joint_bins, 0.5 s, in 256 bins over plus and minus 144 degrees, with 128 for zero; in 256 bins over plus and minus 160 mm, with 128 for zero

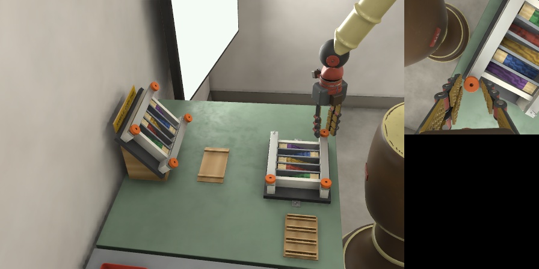R joints 7 -18 48 121 0 29 -128, 346 -36 86, 0 0 -100, 86 51 0, 38. Torso joints 181. Base. Camera 451 1081 1022, 20 -73 -65, -98 -19 -8

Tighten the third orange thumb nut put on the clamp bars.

128 128 128 128 128 128 128 40 128 128 128 128
